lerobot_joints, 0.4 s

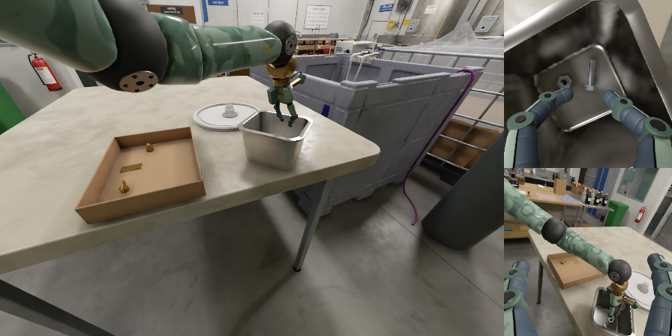R joints 51 19 -9 91 113 -92 29, 398 -53 424, -18 98 -9, 93 20 32, 83, tips 0 -49 96, 0 49 97. L joints 56 22 -50 60 -132 73 -97, 541 142 113, 31 -11 -94, -53 -84 -8, 21, tips 0 16 96, 0 -16 97. Torso joints 570. Camera 110 37 292, 72 34 -61, 42 -91 0
{"right_j1.pos": 51.3, "right_j2.pos": 19.0, "right_j3.pos": -9.2, "right_j4.pos": 91.0, "right_j5.pos": 113.3, "right_j6.pos": -91.7, "right_j7.pos": 29.0, "right_grip.pos": 100, "right_thumb_x.pos": 0.0, "right_thumb_y.pos": -49.5, "right_thumb_z.pos": 96.5, "right_index_x.pos": 0.0, "right_index_y.pos": 49.0, "right_index_z.pos": 96.9, "left_j1.pos": 56.4, "left_j2.pos": 21.8, "left_j3.pos": -50.4, "left_j4.pos": 59.6, "left_j5.pos": -132.1, "left_j6.pos": 73.2, "left_j7.pos": -97.3, "left_grip.pos": 25, "left_thumb_x.pos": 0.0, "left_thumb_y.pos": 16.0, "left_thumb_z.pos": 96.3, "left_index_x.pos": 0.0, "left_index_y.pos": -15.9, "left_index_z.pos": 96.7, "t1.pos": 569.5}

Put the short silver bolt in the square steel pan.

{"right_j1.pos": 51.5, "right_j2.pos": 19.0, "right_j3.pos": -9.2, "right_j4.pos": 91.0, "right_j5.pos": 113.3, "right_j6.pos": -91.7, "right_j7.pos": 29.1, "right_grip.pos": 100, "right_thumb_x.pos": 0.0, "right_thumb_y.pos": -49.5, "right_thumb_z.pos": 96.5, "right_index_x.pos": 0.0, "right_index_y.pos": 49.0, "right_index_z.pos": 96.9, "left_j1.pos": 54.9, "left_j2.pos": 29.5, "left_j3.pos": -44.6, "left_j4.pos": 84.7, "left_j5.pos": -134.4, "left_j6.pos": 86.6, "left_j7.pos": -77.3, "left_grip.pos": 58, "left_thumb_x.pos": 0.0, "left_thumb_y.pos": 30.0, "left_thumb_z.pos": 96.3, "left_index_x.pos": 0.0, "left_index_y.pos": -29.9, "left_index_z.pos": 96.7, "t1.pos": 568.8}
